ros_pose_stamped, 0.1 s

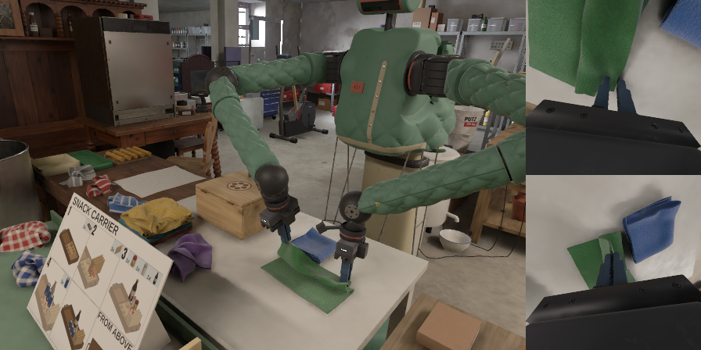R 689 149 86, -30 0 -95, -95 -1 30, 3. L 619 321 16, 9 3 -100, -94 -32 -10, 14. Camera 1326 798 616, -60 -72 -35, -77 63 2
right_pose: {position: {x: 0.6889, y: 0.1486, z: 0.0857}, orientation: {x: 0.703, y: -0.694, z: -0.108, w: 0.109}}
right_gripper: {position: 0.0031}
left_pose: {position: {x: 0.6185, y: 0.3208, z: 0.0156}, orientation: {x: -0.811, y: 0.583, z: -0.027, w: 0.039}}
left_gripper: {position: 0.0143}

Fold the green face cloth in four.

right_pose: {position: {x: 0.6889, y: 0.1487, z: 0.0856}, orientation: {x: 0.703, y: -0.694, z: -0.108, w: 0.109}}
right_gripper: {position: 0.0034}
left_pose: {position: {x: 0.6175, y: 0.3210, z: 0.0122}, orientation: {x: -0.811, y: 0.583, z: -0.027, w: 0.034}}
left_gripper: {position: 0.0074}
